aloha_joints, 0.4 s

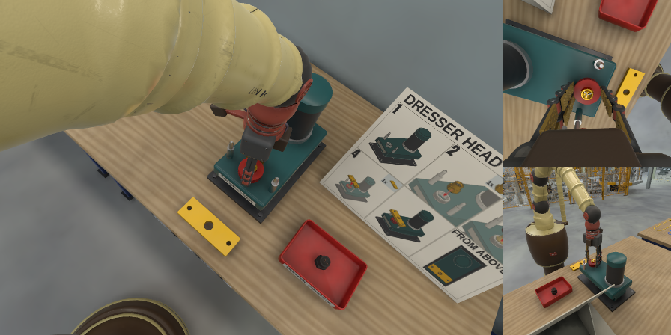R joints -16 24 28 80 0 48 72, 639 175 976, 0 0 -100, -83 -55 0, 54. Torso joints 262. Camera 424 10 1514, 36 27 -89, 79 -60 13
[-0.277, 0.415, 0.485, 1.404, 0.001, 0.831, 1.259, 0.41, 0.262]

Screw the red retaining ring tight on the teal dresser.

[-0.275, 0.407, 0.490, 1.411, 0.005, 0.817, 1.914, 0.33, 0.262]
